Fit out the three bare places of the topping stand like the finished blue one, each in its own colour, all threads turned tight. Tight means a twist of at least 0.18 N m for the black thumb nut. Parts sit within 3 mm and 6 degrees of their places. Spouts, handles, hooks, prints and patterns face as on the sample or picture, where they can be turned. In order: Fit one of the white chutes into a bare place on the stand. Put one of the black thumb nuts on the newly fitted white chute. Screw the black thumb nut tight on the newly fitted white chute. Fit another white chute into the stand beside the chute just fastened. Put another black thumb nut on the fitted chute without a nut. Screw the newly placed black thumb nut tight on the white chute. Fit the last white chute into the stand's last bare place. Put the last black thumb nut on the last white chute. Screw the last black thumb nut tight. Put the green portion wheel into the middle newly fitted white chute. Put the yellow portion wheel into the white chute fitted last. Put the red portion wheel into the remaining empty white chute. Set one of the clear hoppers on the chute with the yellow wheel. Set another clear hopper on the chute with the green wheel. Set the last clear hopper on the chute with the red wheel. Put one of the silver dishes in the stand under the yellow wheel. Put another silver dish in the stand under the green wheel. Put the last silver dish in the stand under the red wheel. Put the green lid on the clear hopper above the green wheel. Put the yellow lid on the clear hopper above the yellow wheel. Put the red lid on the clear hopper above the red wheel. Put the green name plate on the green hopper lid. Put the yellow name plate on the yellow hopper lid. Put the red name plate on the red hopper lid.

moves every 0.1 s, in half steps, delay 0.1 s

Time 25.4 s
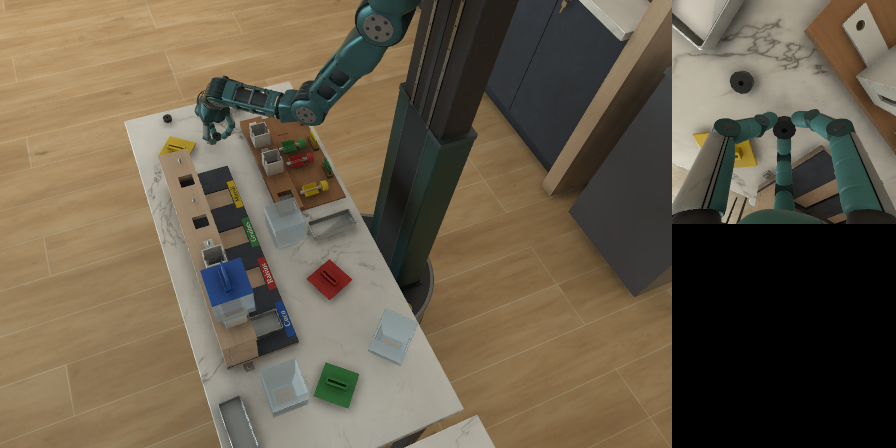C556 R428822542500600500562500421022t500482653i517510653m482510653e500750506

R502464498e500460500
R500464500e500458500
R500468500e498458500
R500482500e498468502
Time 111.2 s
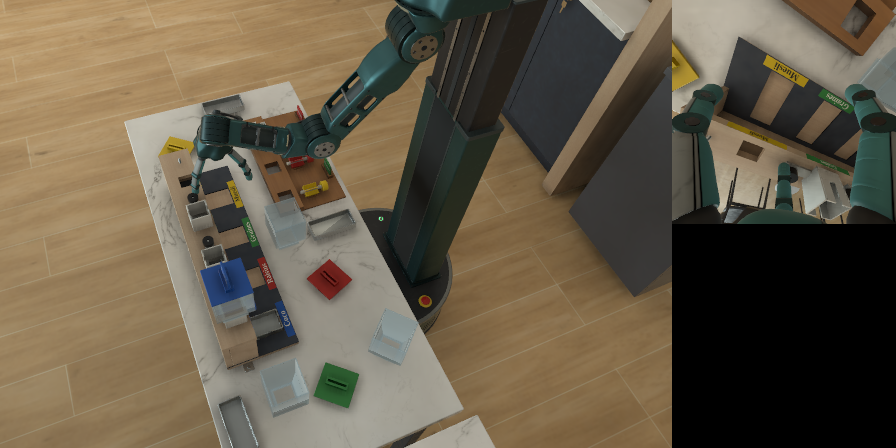C556 R440797484499600500538500407148t500416653i573542652m431540654e506762486

R512500470m494503497
R500500470m493504497
R488500474m491505496
R480500478m489506496
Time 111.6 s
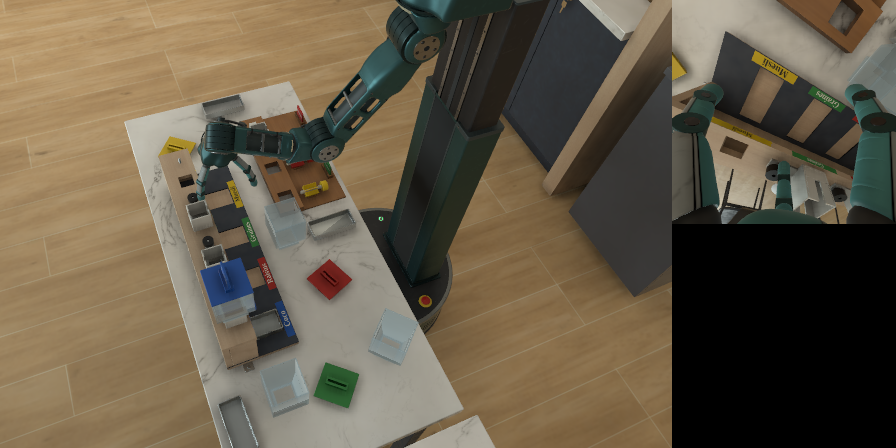C556 R441797477500600501539500408148t500416653i573542652m432539654e506762483

R472500486m489506495
R466500496m488507495
R466498508
R472500518
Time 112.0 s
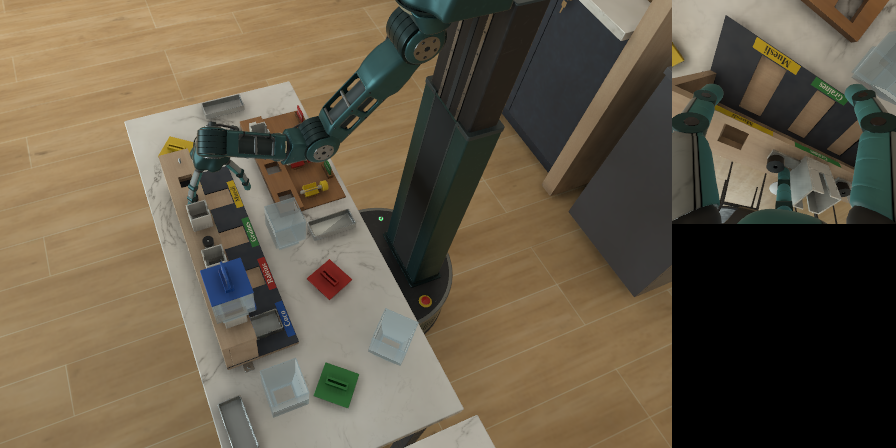C556 R436797476500600501540501408148t500416653i573542652m421546650e502758482

R480500522m503498501
R490500524m506497503
R500498524m506497503
R508500522m505497502
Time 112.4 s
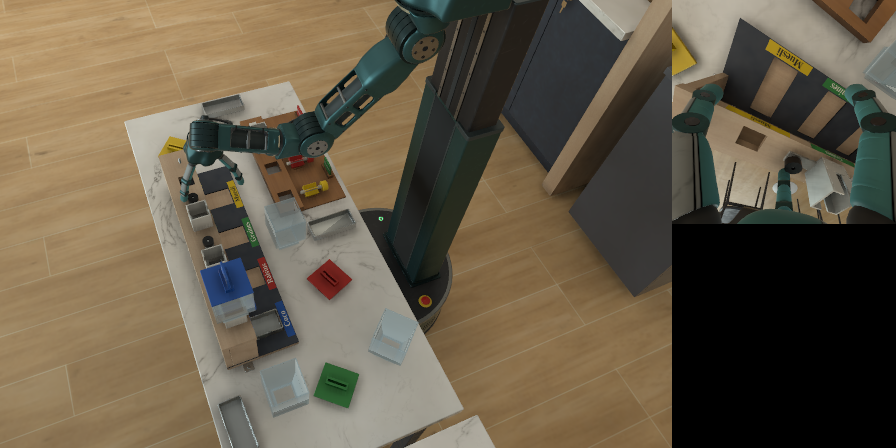C556 R433797482500600500539500408148t500416653i573542652m422545650e501758484

R516500520m506496503
R524500514m507496503
R530500504m507496503
R532502494m507496503
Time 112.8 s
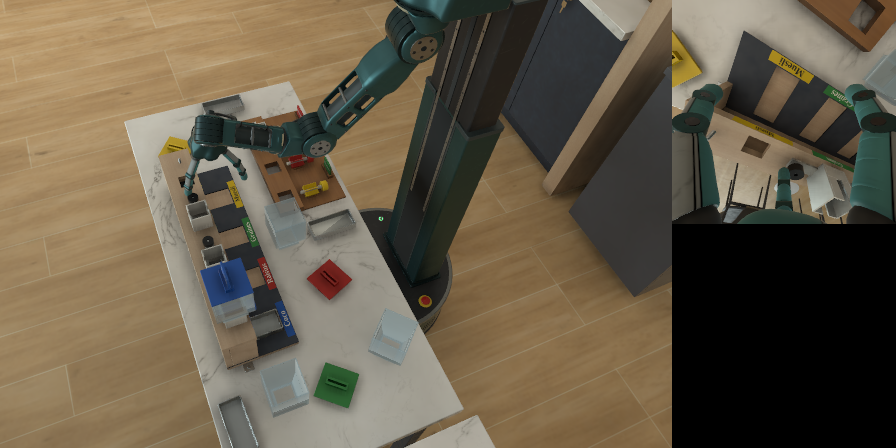C556 R436797485499600500537501407148t500416653i573542652m426543652e504760486

R532502480m506497502
R528504472
R514502470m499500500
R502500472m498501499
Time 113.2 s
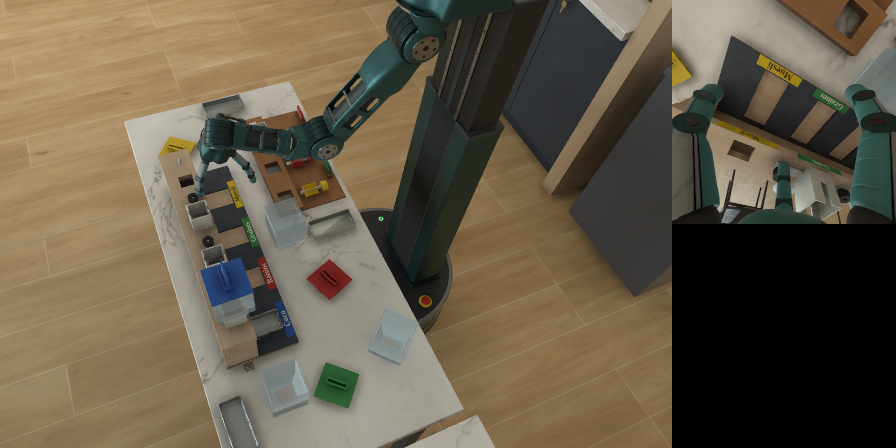C556 R442797480500600501539501408146t500416653i573542652m435538655e507762485

R492500476m495503498
R484500478m492505497
R476500484m489506496
R468500492m487507496
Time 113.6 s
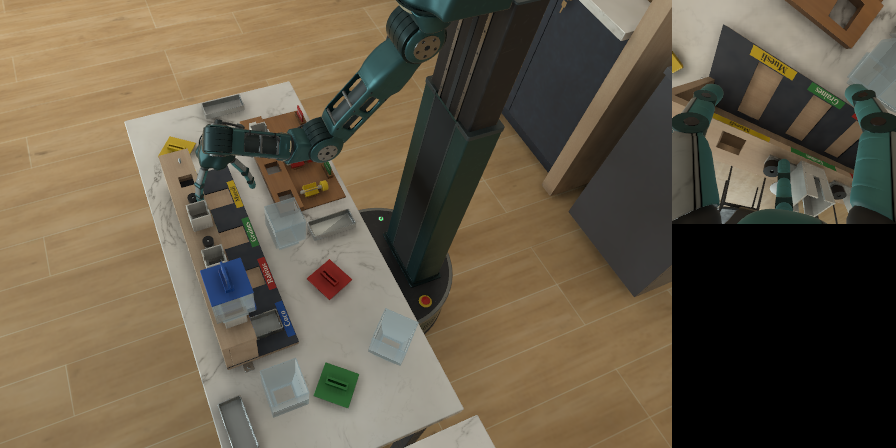C556 R440797476501600500540500409146t500416653i573542652m435537655e505760482

R464500504m486508495
R464500518m487507495
R472500526
R486500528m500500499
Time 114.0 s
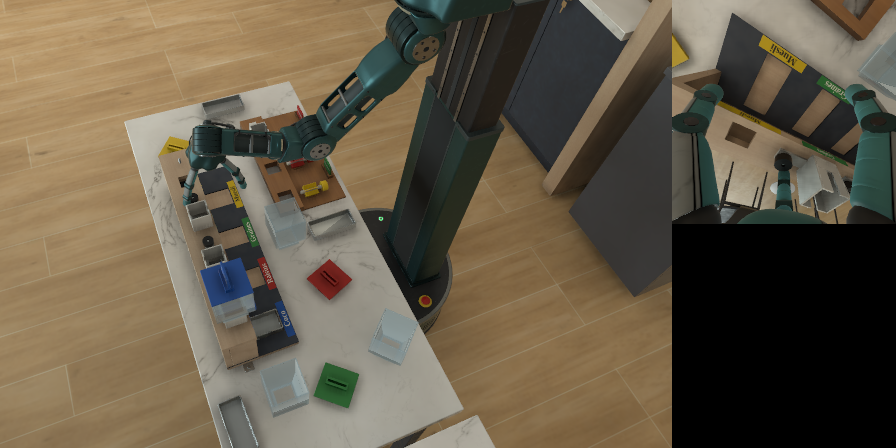C556 R434798478500600500540500408148t500416653i573542652m421546650e501757483

R498498524m505497502
R504498522
R500500522m505497502
R496502522m506497503
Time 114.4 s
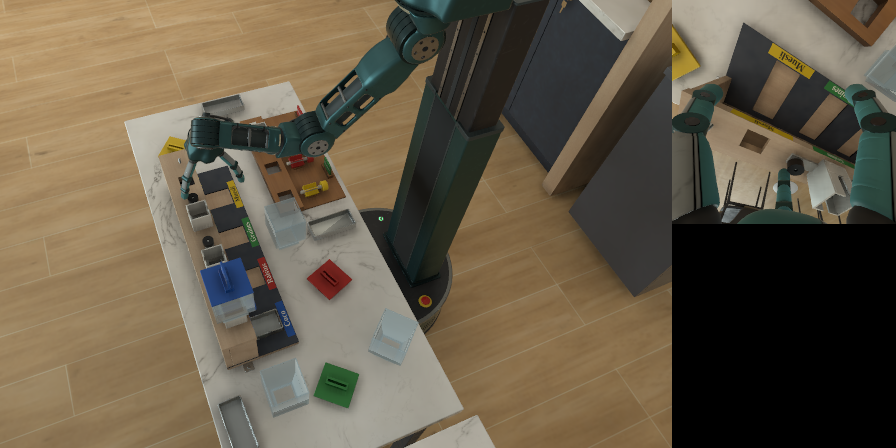C556 R433797484500600500539500408148t500416653i573542652m425543651e501758485

R490500516
R488498508m501499501
R492498502
R496500500
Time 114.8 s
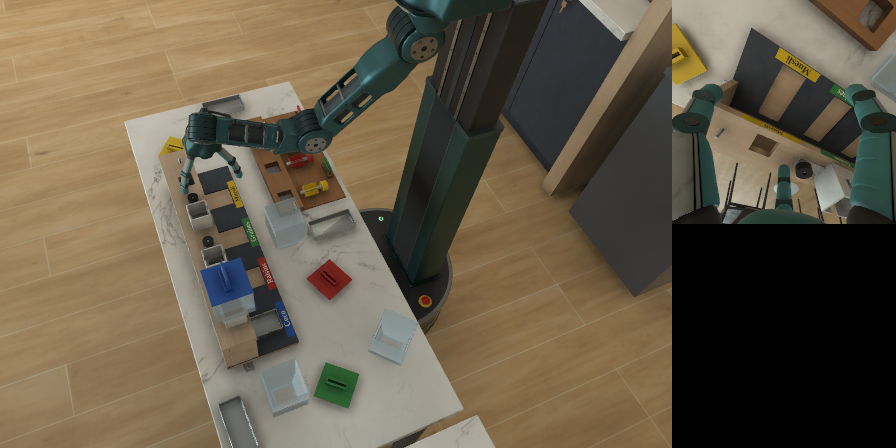C556 R431797486500600500539500408148t500416653i573542652m427542653e499757486

hold
hold
hold
R512500496
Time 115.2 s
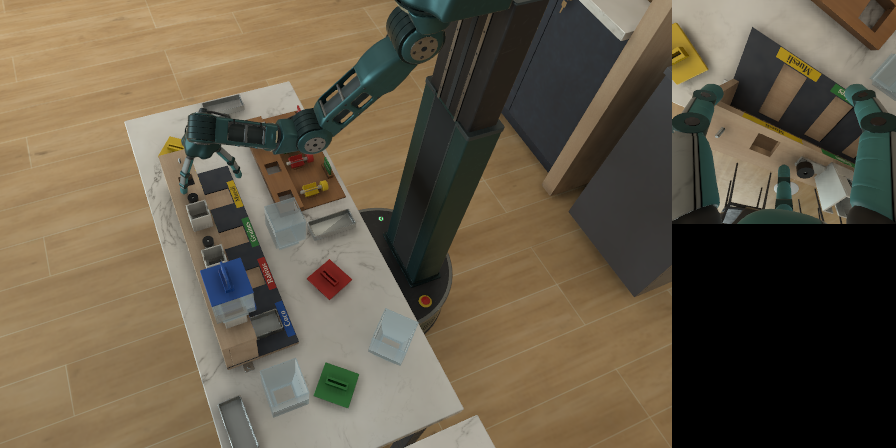C556 R431797486500600500539500408148t500416653i573542652m427542653e499757486

R524500492
R528500492
R528500494
R526500494
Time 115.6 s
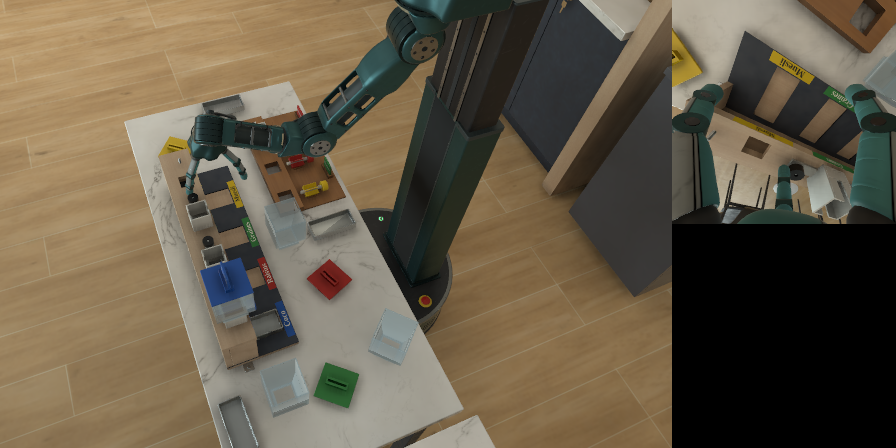C556 R436797485499600501538501408148t500416653i573542652m428542653e503760486

R528502488
R526502480m498501499
R522502474m496502498
R512500470m495503497
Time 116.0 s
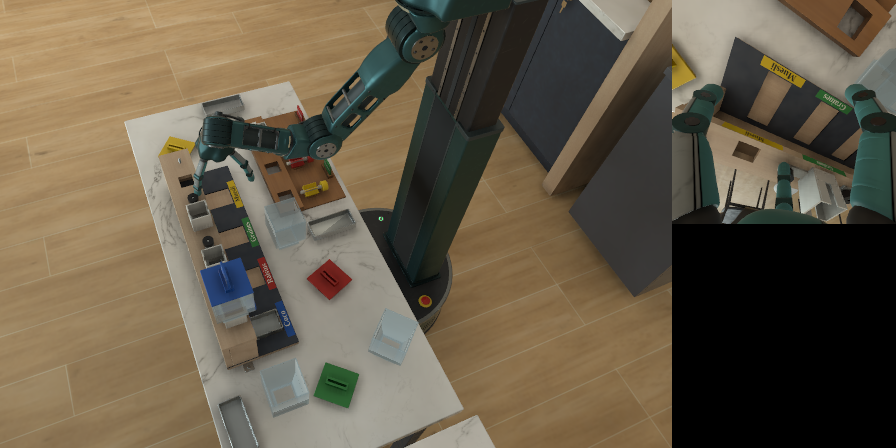C556 R441797482500600501538501408148t500416653i573542652m431540654e507762485

R500500470m493504497
R490500474m491505496
R482500478m489506495
R474500484m489507495
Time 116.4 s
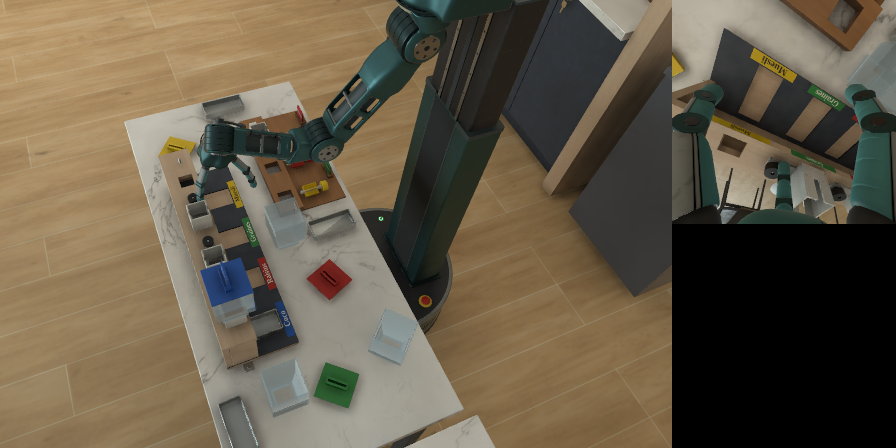C556 R440797477501600501540500408148t500416653i573542652m431540654e506761483

R470500492m488507495
R466498504m490506495
R472500514
R478500520m504498502
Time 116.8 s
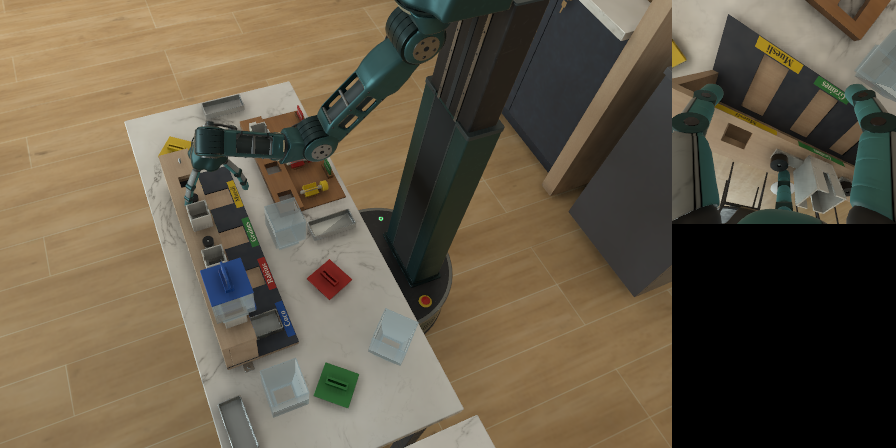C556 R435797477500600501539500408148t500416653i573542652m420546649e502758482

R486500522m506497503
R496498522
R502498522m505497502
R512500522m505497503
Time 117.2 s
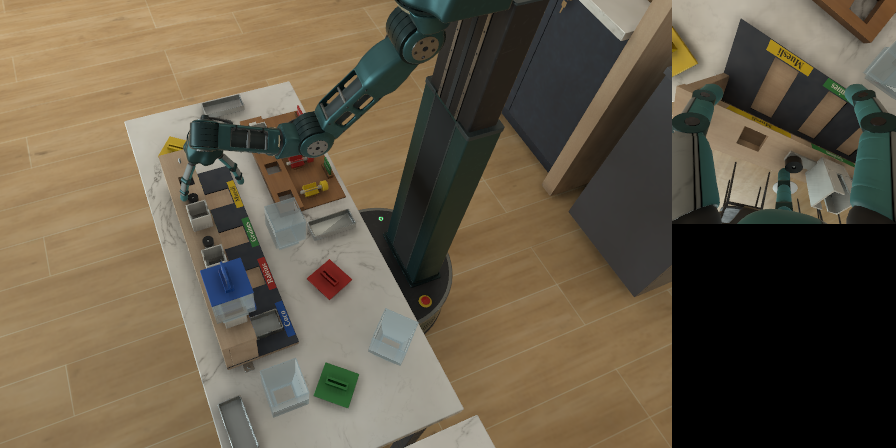C556 R433797482500600500539500408148t500416653i573542652m424544651e501758484

R520500518m506497503
R526500510m506496503
R530500500m508495504
R532502490m507496503
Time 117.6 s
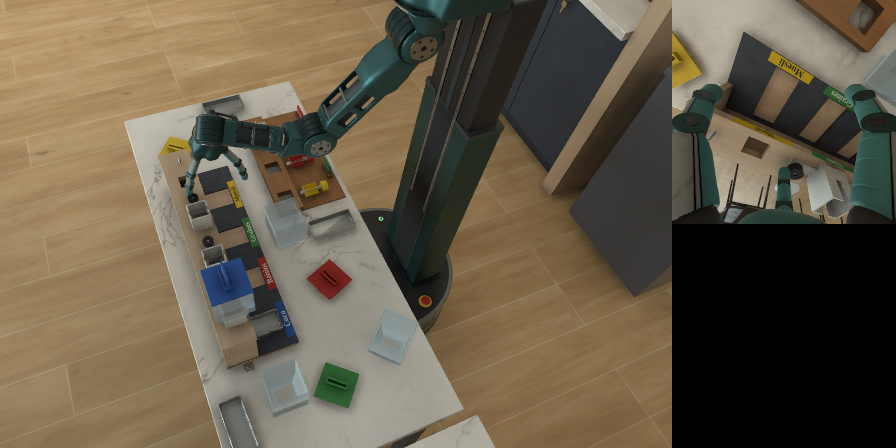C556 R436797485499600501537501407148t500416653i573542652m424544651e504761486

R532502478
R528504470m505497502
R520506464
R506502464m499501500
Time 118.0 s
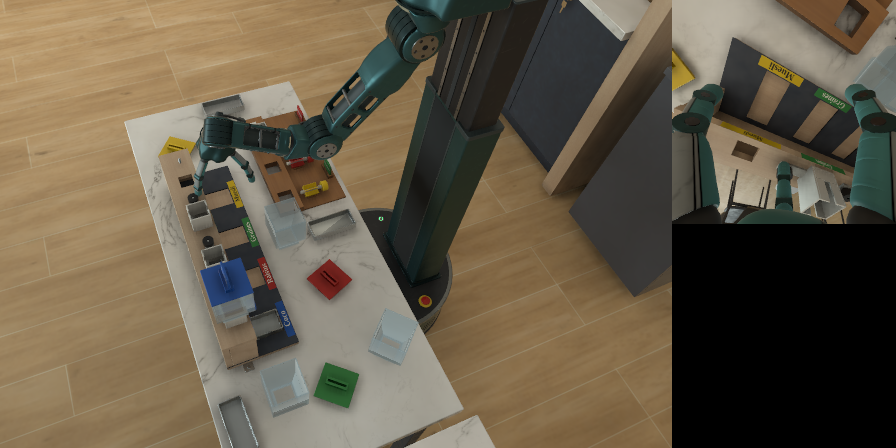C556 R442797480500600500538501407146t500416653i573542652m435538656e507762485

R492500474m496503498
R482500484m494504497
R478498488m492505497
R476492488m488507495
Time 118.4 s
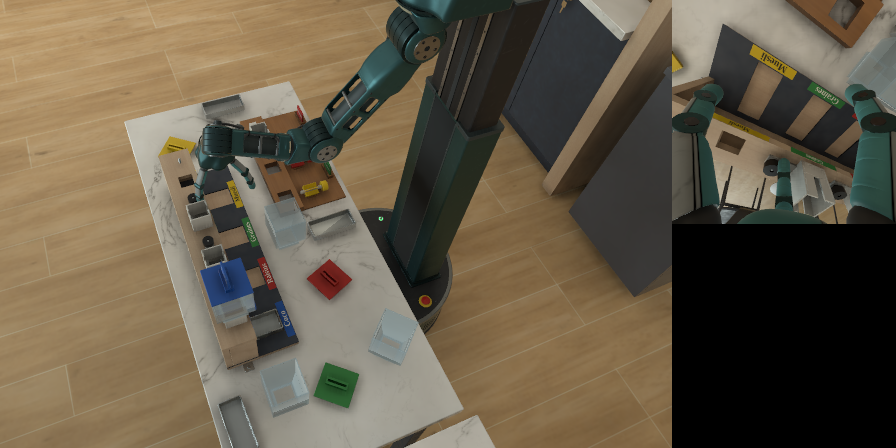C556 R440797476501600500540500408142t500416653i573542652m440535657e505760482

R474486488m484509494
R476480494m479512492
R478474502m474515490
R470478502m471517488
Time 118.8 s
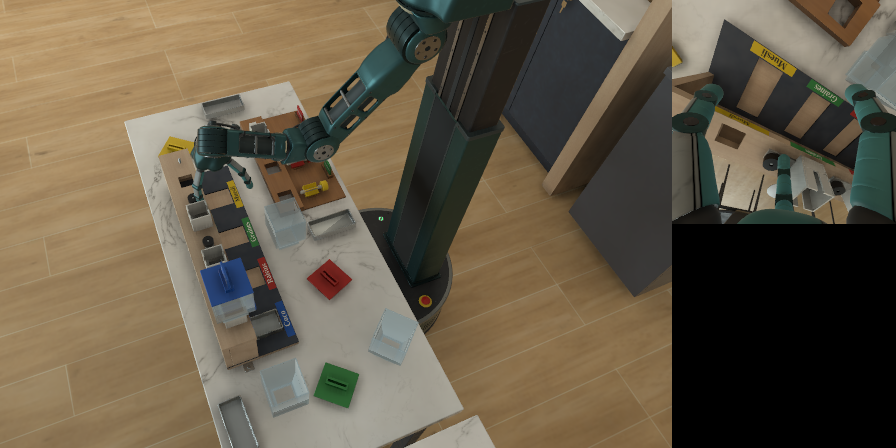C556 R439795475503600501542500409140t500416653i573542652m442533657e503758481

R458488500m469518486
R458494500m467519484
Rm496502498
Rm510494506
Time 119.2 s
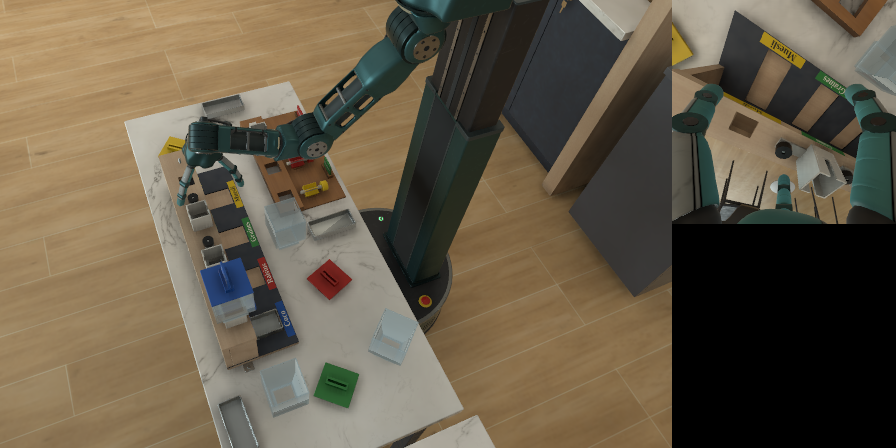C556 R433794475501600500540500408148t500416653i573542652m415549646e499755481

Rm514492508
hold
hold
R490506490500494500500t500505500i495497500m506496501
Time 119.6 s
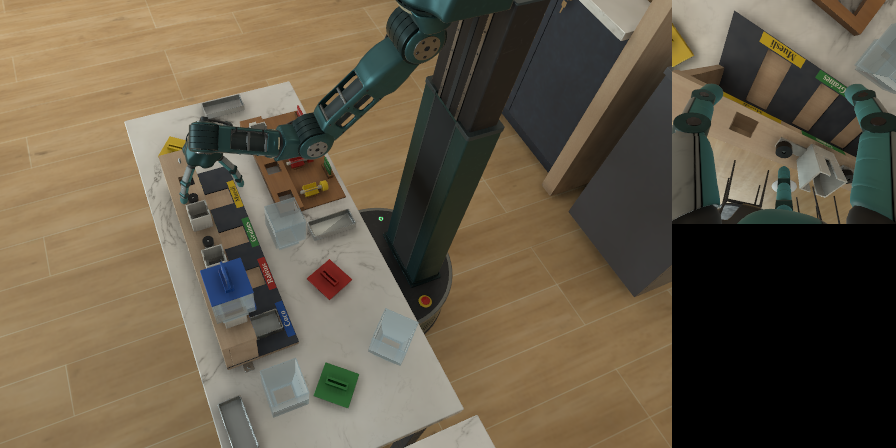C556 R433793475500600500539500408148t500416653i573542652m426543652e499756481

R478512474500488500500
R468516458500480500500i495497500
R464518450500474500500t500503500i496497500m503498500
R468516456500478500500t500503500i495497500m503498500
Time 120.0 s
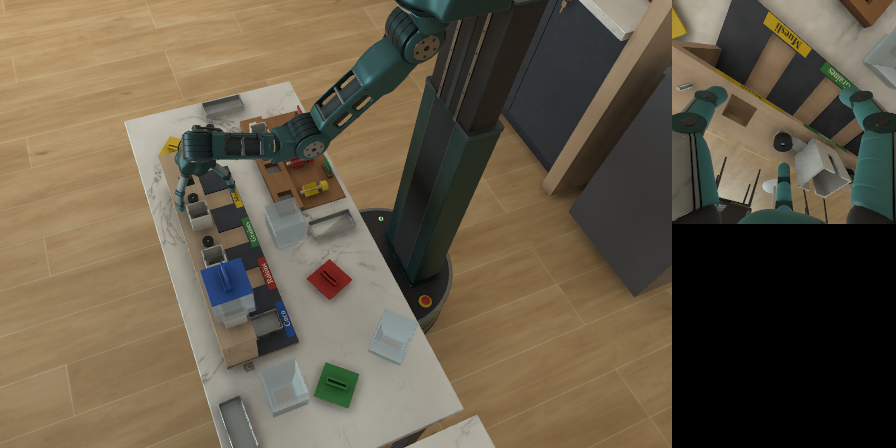C556 R427797466500600501553500415138t500422653i566538652m432539653e496751477

R476512470500484500500t500503500m503498500
R486506484t500503500i496498500m503498500
Rt500503500i496498500m503498500
Rt500503500i496497500m503498500
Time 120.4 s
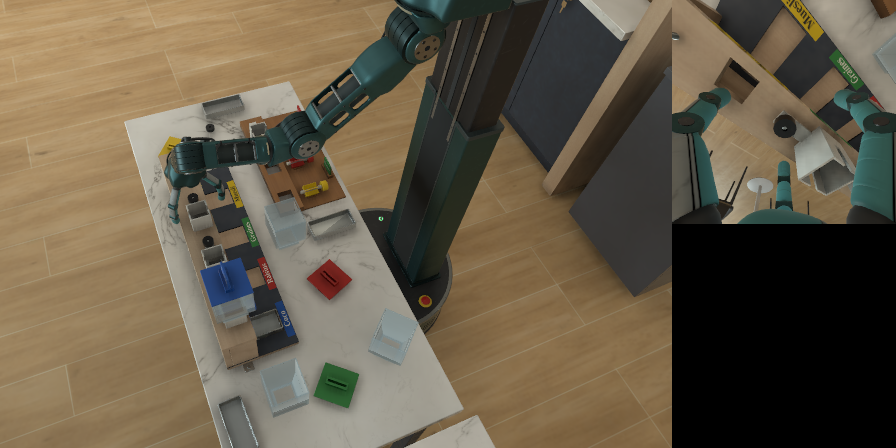C556 R424798463500600501557500418128t500426653i561535652m437537653e494748475

Rt500503500i496497500m503498500
Rt500503500i496497500m503498500
Rt500503500i495497500m503498500
Rt500503500i495497500m503498500
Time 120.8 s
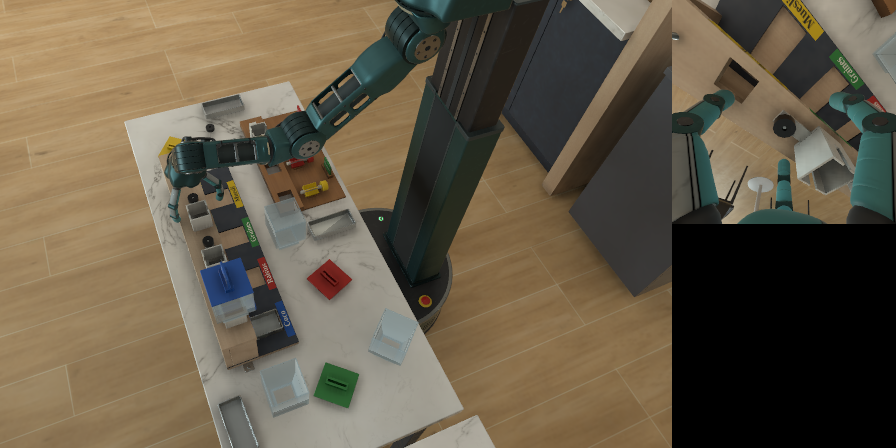C556 R424798463500600501557500418120t500429653i556532652m440535653e494748475

Rt500504499i495497500m503498499
Ri495497500m503498499
Rt500504500i495497500m503498500
Rt500504500i495497500m505497500
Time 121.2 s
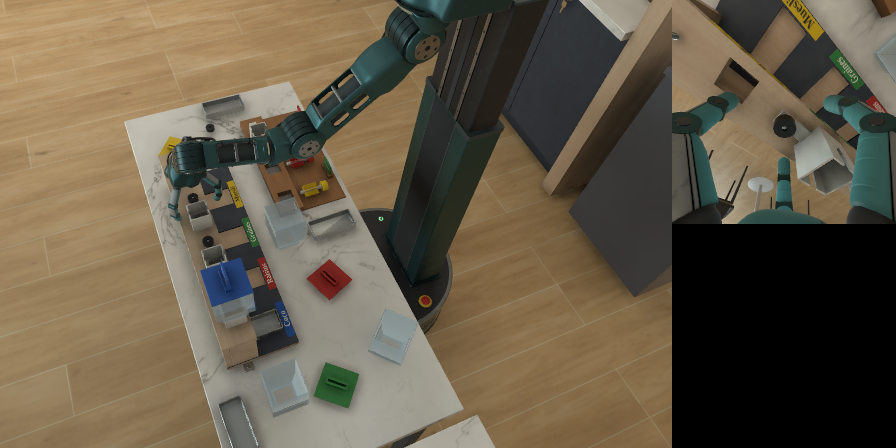C556 R425798463500600501557500418109t500434652i550529652m444532652e494748475

Rt500504500i495497500m505497500
Rt500504500i495497500
Rt500504500i495497500m505497500
Rt500504500i496497500m505497500
